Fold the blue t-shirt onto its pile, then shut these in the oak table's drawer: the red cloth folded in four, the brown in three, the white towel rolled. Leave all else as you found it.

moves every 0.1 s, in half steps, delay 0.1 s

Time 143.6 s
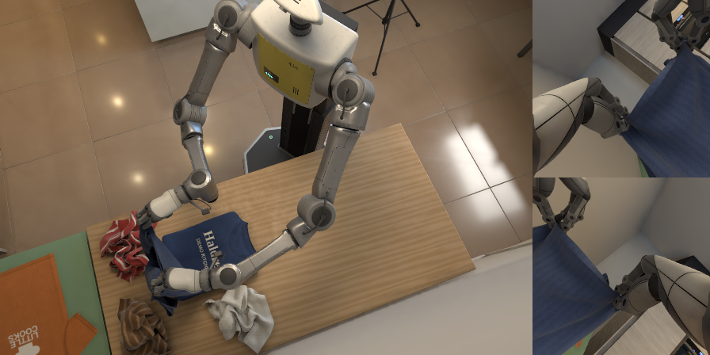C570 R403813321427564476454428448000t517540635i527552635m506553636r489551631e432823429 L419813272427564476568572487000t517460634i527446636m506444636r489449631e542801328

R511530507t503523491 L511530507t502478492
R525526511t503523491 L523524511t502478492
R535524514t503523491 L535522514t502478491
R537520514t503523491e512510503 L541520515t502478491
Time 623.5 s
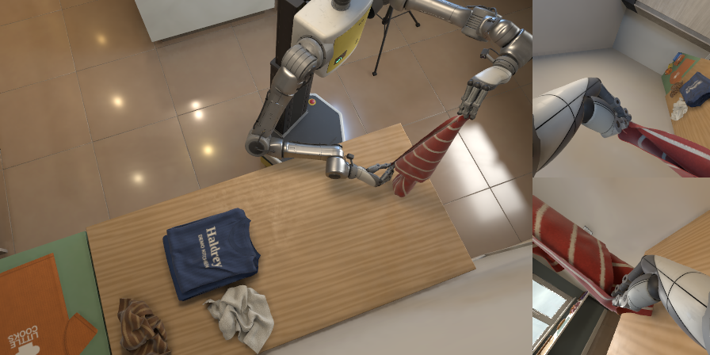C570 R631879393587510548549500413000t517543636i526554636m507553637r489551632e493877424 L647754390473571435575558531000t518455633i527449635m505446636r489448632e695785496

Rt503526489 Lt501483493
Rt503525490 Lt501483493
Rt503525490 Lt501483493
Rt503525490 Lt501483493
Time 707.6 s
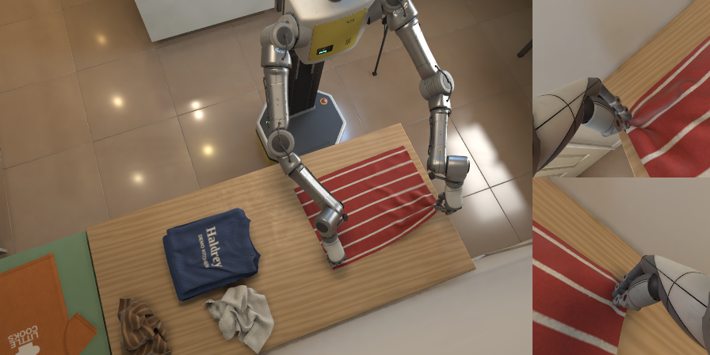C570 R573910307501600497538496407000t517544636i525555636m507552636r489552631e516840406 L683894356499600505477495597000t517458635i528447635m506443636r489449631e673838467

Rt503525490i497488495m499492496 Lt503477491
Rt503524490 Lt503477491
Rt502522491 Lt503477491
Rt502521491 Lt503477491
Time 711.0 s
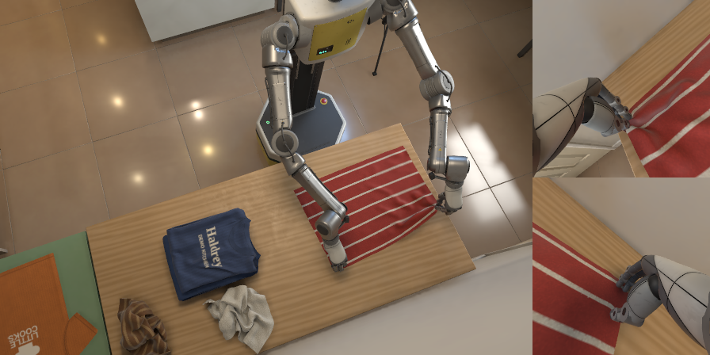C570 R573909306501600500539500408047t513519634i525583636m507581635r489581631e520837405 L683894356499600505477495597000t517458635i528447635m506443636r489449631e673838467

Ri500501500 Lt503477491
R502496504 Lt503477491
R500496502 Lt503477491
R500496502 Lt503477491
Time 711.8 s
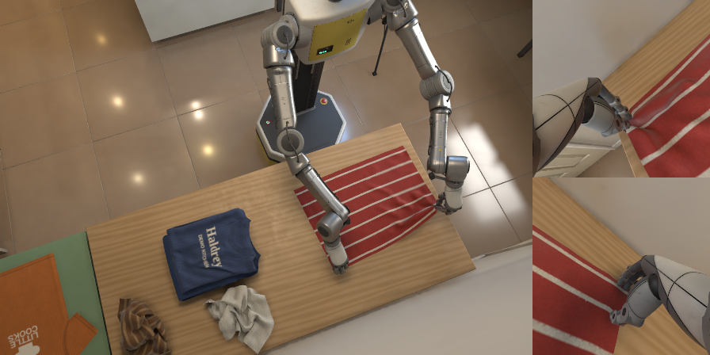C570 R574909305500600500539500408051t513517634i525584635m507585635r489585632e525836405 L683894356499600505477495597000t517458635i528447635m506443636r489449631e673838467

R500496504 Lt503477491
R499496506 Lt503477491
R499498508 Lt503477491
R499502508 Lt503477491
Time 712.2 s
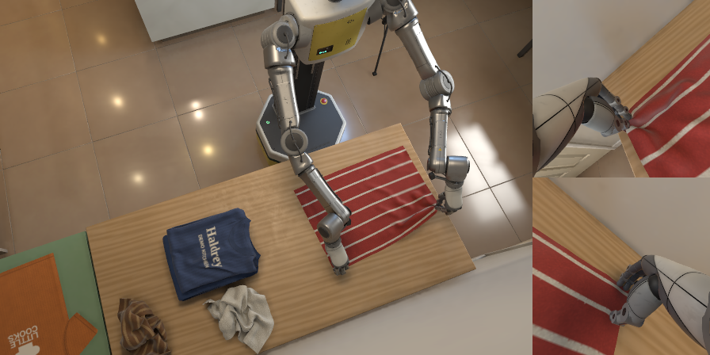C570 R575909304500600500539500408051t513517634i525584635m507585635r489585632e528835405 L683894356499600505477495597000t517458635i528447635m506443636r489449631e673838467

R497504508 Lt503477491
R499502510 Lt503477491
R499502510 Lt503477491
R497502510 Lt503477491
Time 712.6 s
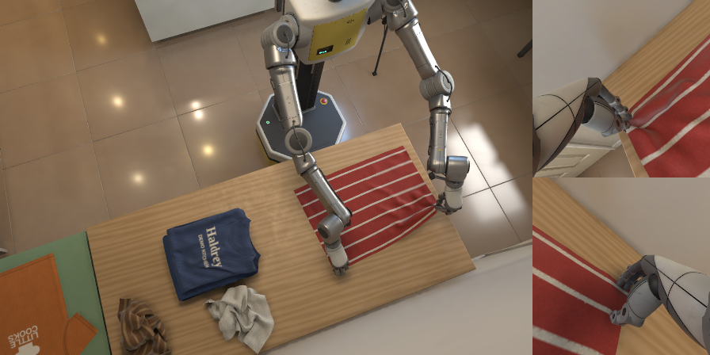C570 R575911304500600500539500408051t513517634i525584635m507585635r489585632e532835405 L683894356499600505477495597000t517458635i528447635m506443636r489449631e673838467

R497502512 Lt503477491
Lt503477491
Lt503477491
Ri500501500 Lt503477491
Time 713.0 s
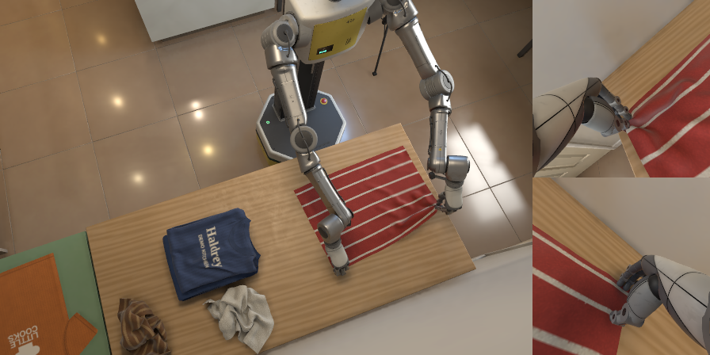C570 R575911303500600500539500408051t513517634i525584635m506584635r489585632e537833406 L683894356499600505477495597000t517458635i528447635m506443636r489449631e673838467

Lt503477491
R497500510t500502500i500499500m500499500r500498500 Lt503477491
R497492506498500498500t501505500i500495500m500496500r500495500e521500507 Lt503477491
R496500514m500495500r500495500e539502513 Lt503477491
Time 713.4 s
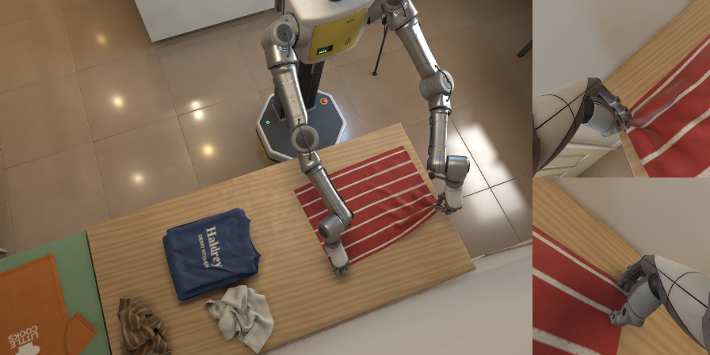C570 R575911303500600500539500408050t513517634i525584635m506583635r489584632e537833406 L683894356499600505477495597000t517458635i528447635m506443636r489449631e673838467

R497510524502498500500t501505500i500495500m500495500r500494500e517512512 Lt503477491
R495506526502500502500t501504500i500495500m500495500r500494500e481532508 Lt503477491
R490504517t500503500m500496500r500494500e467538506 Lt503477491
R488504513t500503500i500496500m500496500r500494500 Lt503477491
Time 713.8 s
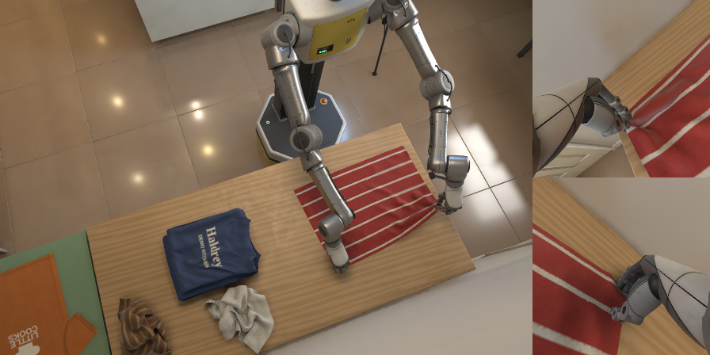C570 R575911305500600500540500408037t514524634i525578635m506577635r489577632e539836408 L683894356499600505477495597000t517458635i528447635m506443636r489449631e673838467

R490502513t500503500i500496500m500496500r500494500 Lt503477491
R492502515i500496500m500496500r500494500 Lt503477491
R492502515t500503500i500496500m500496500r500494500 Lt503477491
Rt500503500i500496500m500496500r500494500 Lt503477491
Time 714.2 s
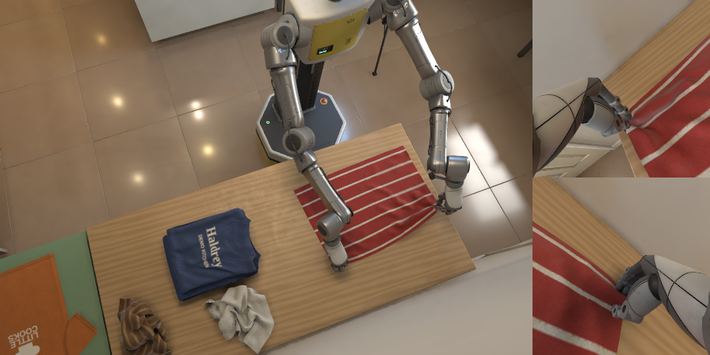C570 R574911305500600500539500408028t515528634i525574635m506573635r489569632e533841409 L683894356499600505477495597000t517458635i528447635m506443636r489449631e673838467

R494504513i500496500m500496500r500494500 Lt503477491
Rt500503500i500496500m500496500r500494500 Lt503477491
R494504513i500495500m500496500r500494500 Lt503477491
R494504513t500502500m500496500r500494500 Lt503477491
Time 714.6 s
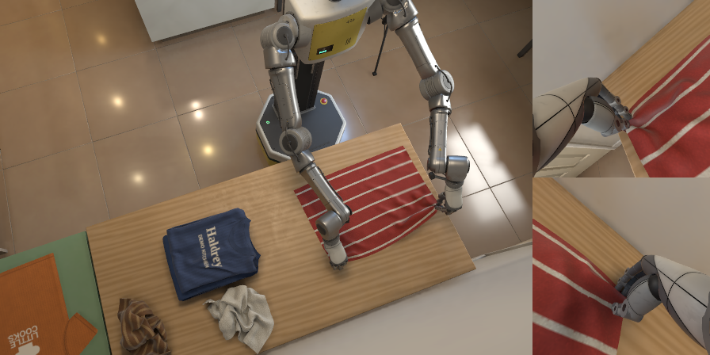C570 R574911306500600499539499408020t516532634i525569635m506568635r489562632e530844410 L683894356499600505477495597000t517458635i528447635m506443636r489449631e673838467

R495504511t500502501i500495500m500496500r500494499e510504503 Lt503477491
R495504511t500502501i500495500m500495500r500494499e512502503 Lt503477491
R494504513t500503500i500495500m500495500r500494500 Lt503477491
Rt501504500i500495500m500495500 Lt503477491
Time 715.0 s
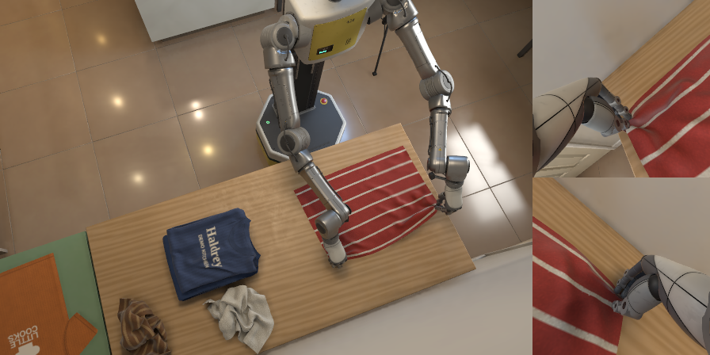C570 R573911307500600500539500408012t516536634i525564635m506563635r489555631e528846410 L683894356499600505477495597000t517458635i528447635m506443636r489449631e673838467

R497504510t501504500i500495500m500495500 Lt503477491
R497504512i500494500m500495500 Lt503477491
Rt501505500i500494500m500495500 Lt503477491
Rt501505500i500493499m500494500 Lt503477491
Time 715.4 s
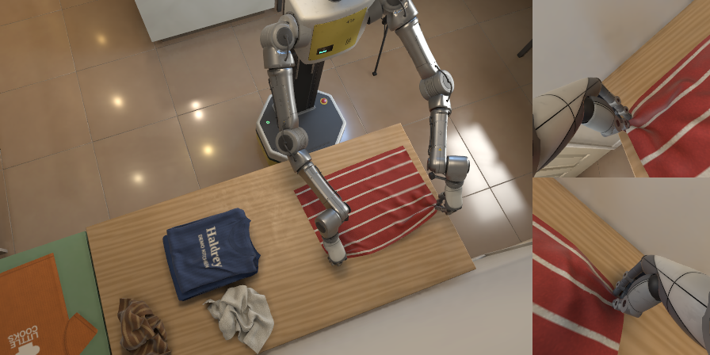C570 R573911308500600499539499408004t516538634i525559636m506558636r489551632e527847411 L683894356499600505477495597000t517458635i528447635m506443636r489449631e673838467

Rt501506500i500493499m500494500 Lt503477491
Rt501507498i499495498m500497498 Lt503477491
Rt502517495i497490497m499494497 Lt503477491
Rt503525491i496486495m499492496 Lt503477491
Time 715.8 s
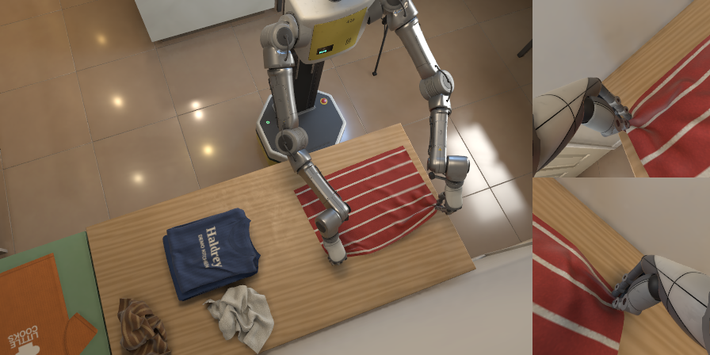C570 R573911308500600500540500408000t517539635i525555636m507556636r489551632e527847411 L683894356499600505477495597000t517458635i528447635m506443636r489449631e673838467

Rt503526490i496486494m499491496 Lt503477491
Rt503526490 Lt503477491
Rt503526490 Lt503477491
Rt503526490 Lt503477491
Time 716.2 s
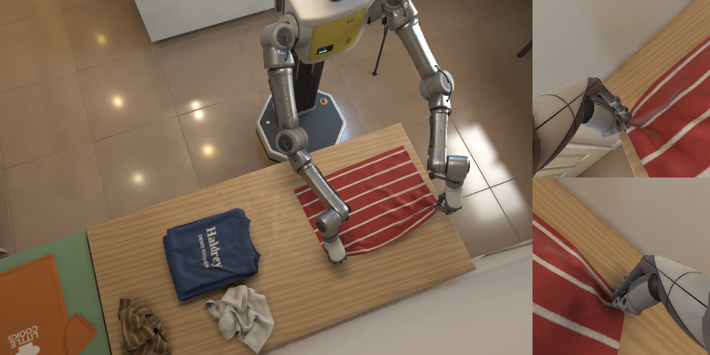C570 R573911309500600500540500408000t517539635i523554635m506555636r489551632e527847411 L683894356499600505477495597000t517458635i528447635m506443636r489449631e673838467

Rt503526490 Lt503477491
Rt503526490 Lt503477491
Rt503525490 Lt503477491
Rt503525490 Lt503477491
R495494511t503525490 L498494504t503477491
R489464523t503525490 L495486507498500500500t503477491
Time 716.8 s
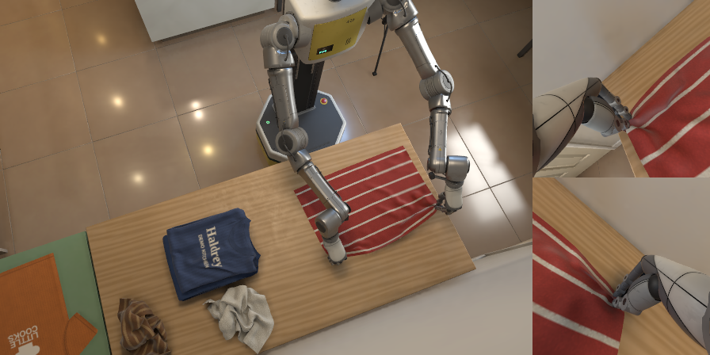C570 R573911309500600500540500408000t517539635i523554636m506555636r489551632e527847411 L683894356499600505477495597000t517458635i528447635m506443636r489449631e673838467

R484432530t503525490 L494478513496498500500t503477491
R481420538500498500500t503525490 L492474517494498499500t503477491
R483420538t503525490 L496474516494498499500t503477491
R486422535502498500500t503525490 L496476514t503477491
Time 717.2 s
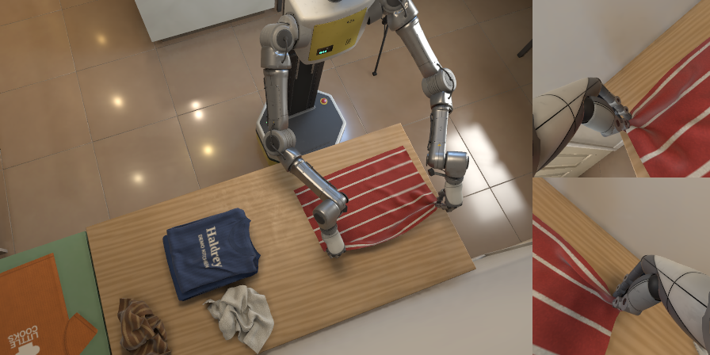C570 R570897315500600499540499408000t517539635i523554635m506555636r489551632e515853414 L682889358500600502476498597000t517458635i528447635m506443636r489449631e676840470

R486422531502498500500t503525490 L496468516496498500500t503477491
R490422529500498500500t503525490 L494446519494500499500t503477491
R493418527496498498500t503525490 L491426523494500499500t503477491
R493416527496500498500t503525490 L491418525496500498500t503477491
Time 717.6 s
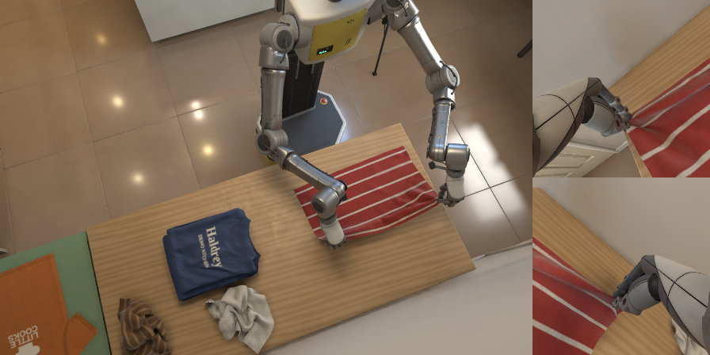C570 R567880321500600498541498409000t517539635i523554636m506555636r489551632e507853414 L681880361501600498476502597000t517458635i528447635m506443636r489449631e681840475

R491418527496500498500t503525490 L491418525496500498500t503477491e525474509
R493418525496500500500t503525490 L491420523496500500500t503477491
R493420525496500500500t503525490 L493420523496500500500t503477491
R493418525496500498500t503525490 L493418525496500500500t503477491
